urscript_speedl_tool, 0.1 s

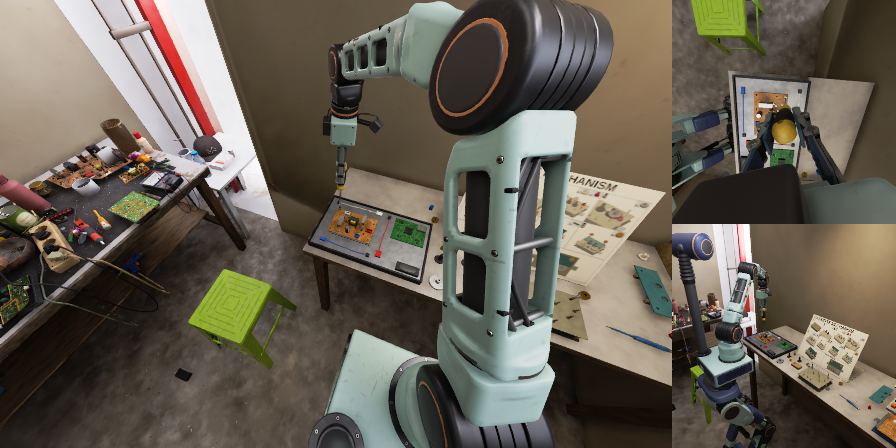R 13 448 527, -4 100 0, 4 0 100, 31. Base. Camera 1462, 0 80 60, 100 0 0

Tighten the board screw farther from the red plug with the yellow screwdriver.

speedl(in_tool([-0.010, -0.002, 0.001, 0.01, -0.03, -2.15]), a=5)
rq_move(213)
set_base([0.000, 0.000, 0.00])
